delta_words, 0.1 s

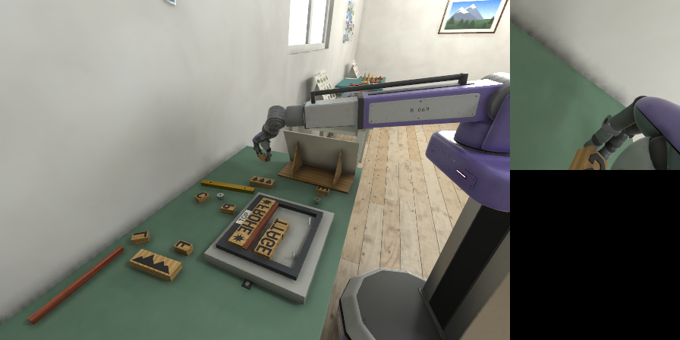R 33 444 945, 19 97 15, -61 0 79, 40, tips 15 16 122, 24 71 123, 6 71 123, -8 28 65, -17 31 57. Base. Camera 536, 0 48 88, 100 1 0

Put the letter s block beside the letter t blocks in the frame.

R away 1 close 15t502520495i499489498m499492498r500500498l501500501 B502506500
